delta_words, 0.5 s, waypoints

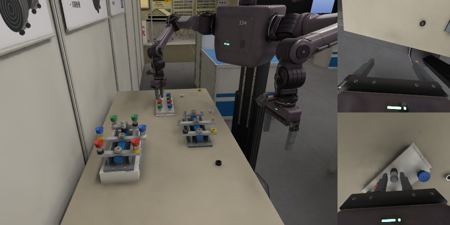R -70 551 1373, 0 100 0, 58 0 82, 35. L 357 419 664, 0 100 0, -20 0 98, 110. Base. Camera 609, -1 44 90, 100 2 0

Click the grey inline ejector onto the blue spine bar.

R up 4 tipaway 0 close 35 L right 0 B500500500
